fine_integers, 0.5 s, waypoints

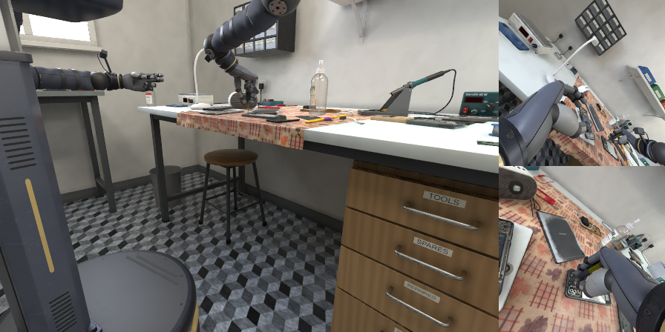R 553 -158 816, 15 -6 -99, 88 -44 16, 2, tips 15 38 124, 24 57 126, 5 53 124, -10 43 56, -22 42 51. L 470 230 905, 29 -96 0, -96 -29 0, 35, tips 15 -22 124, 24 -72 125, 6 -72 125, -10 -40 66, -22 -39 59. Base. Camera -283 -670 856, 82 49 -29, 52 -86 0
55335,-15793,81570,25591,15866,1402,207,1543,3783,12375,2364,5658,12598,543,5322,12386,-972,4341,5571,-2196,4198,5091,46978,22992,90480,14215,-10567,14272,3488,1545,-2207,12413,2362,-7196,12524,604,-7195,12531,-975,-3993,6571,-2161,-3854,5926,0,0,0

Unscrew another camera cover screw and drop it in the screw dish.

55273,-16136,80764,24224,18099,1385,0,1505,5460,11697,2093,4400,12107,551,5065,12264,-981,4367,5548,-2133,4123,5083,47130,22924,90406,14236,-10562,14253,3458,1557,-2207,12440,2359,-7149,12521,601,-7200,12528,-978,-3987,6569,-2138,-3901,5872,1,-3,6
